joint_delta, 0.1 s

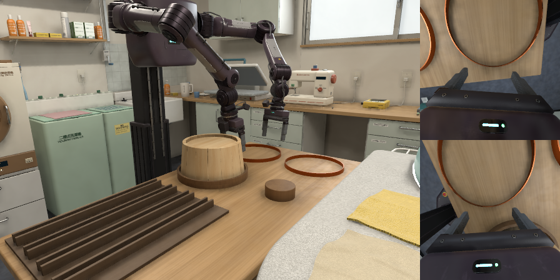R joints 83 4 -127 90 -44 -8 -83, 384 43 61, 3 15 -99, 98 -21 0, 100. L joints 85 52 -128 92 -44 3 -152, 434 280 61, -3 -16 -99, -98 21 0, 100. Torso joints 864. Base. Camera 1082 -892 401, -64 72 -26, 75 66 -3

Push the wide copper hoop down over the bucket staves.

R466502513470495489471500 L479480499474513501500500 B500500500
